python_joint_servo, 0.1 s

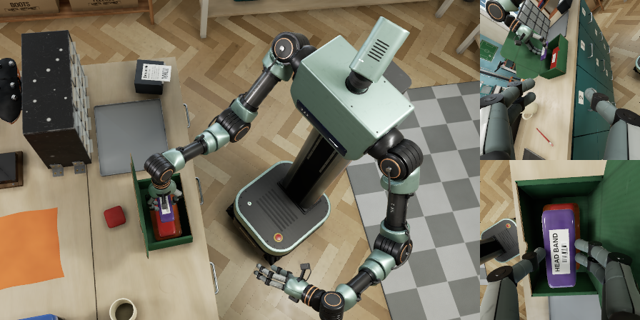R joints 39 -3 71 6 -104 30, 622 -175 135, 7 15 -99, 90 -44 0, 43, tips 0 -30 145, 12 30 146, -12 30 146. L joints 12 36 96 95 -84 -33, 511 225 231, 20 -85 -48, -64 26 -72, 75, tips 0 47 145, 12 -45 147, -12 -45 147. Torso joints 859. Base. Camera 858 254 1652, -33 -24 -91, -76 64 11
right.servo_j([0.673, -0.056, 1.234, 0.111, -1.822, 0.527])
right.gripper.move(0.043)
right.move_thumb(0.000, -0.030, 0.145)
right.move_index(0.012, 0.030, 0.146)
right.move_middle(-0.012, 0.030, 0.146)
left.servo_j([0.203, 0.635, 1.683, 1.655, -1.460, -0.573])
left.gripper.move(0.075)
left.move_thumb(0.000, 0.047, 0.145)
left.move_index(0.012, -0.045, 0.147)
left.move_middle(-0.012, -0.045, 0.147)
torso.move(0.859)
base.move(0.000, 0.000, 0.000)

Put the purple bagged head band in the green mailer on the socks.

right.servo_j([0.666, -0.056, 1.243, 0.114, -1.820, 0.527])
right.gripper.move(0.029)
right.move_thumb(0.000, -0.017, 0.142)
right.move_index(0.012, 0.018, 0.144)
right.move_middle(-0.012, 0.019, 0.144)
